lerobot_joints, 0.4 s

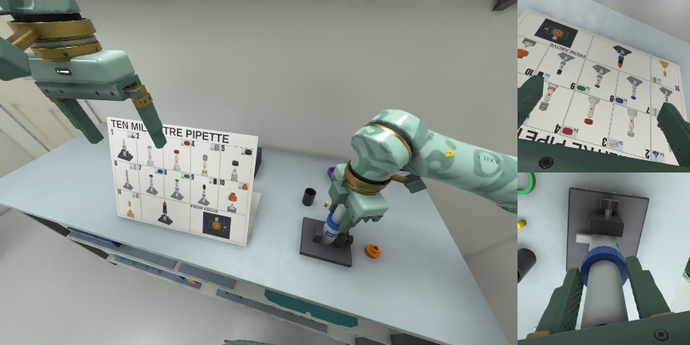R joints 90 42 -75 124 -137 126 115, 415 -156 130, 0 0 -100, -98 -20 0, 42. L joints 157 53 -119 113 164 -116 91, 413 261 320, 0 0 -100, 1 100 0, 110. Torso joints 248. Base. Camera 186 8 485, 71 7 -70, 10 -99 0
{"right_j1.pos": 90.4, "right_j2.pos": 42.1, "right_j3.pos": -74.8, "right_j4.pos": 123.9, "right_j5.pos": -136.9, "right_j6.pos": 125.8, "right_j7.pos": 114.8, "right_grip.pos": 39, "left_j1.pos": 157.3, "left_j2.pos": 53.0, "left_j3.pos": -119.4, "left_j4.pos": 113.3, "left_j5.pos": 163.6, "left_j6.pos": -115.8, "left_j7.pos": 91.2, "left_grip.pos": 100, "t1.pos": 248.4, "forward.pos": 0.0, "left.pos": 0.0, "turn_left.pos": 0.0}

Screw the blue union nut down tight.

{"right_j1.pos": 89.2, "right_j2.pos": 42.0, "right_j3.pos": -73.5, "right_j4.pos": 124.2, "right_j5.pos": -138.3, "right_j6.pos": 127.1, "right_j7.pos": 121.9, "right_grip.pos": 29, "left_j1.pos": 157.3, "left_j2.pos": 53.0, "left_j3.pos": -119.4, "left_j4.pos": 113.3, "left_j5.pos": 163.7, "left_j6.pos": -115.8, "left_j7.pos": 91.3, "left_grip.pos": 100, "t1.pos": 248.4, "forward.pos": 0.0, "left.pos": 0.1, "turn_left.pos": 0.0}
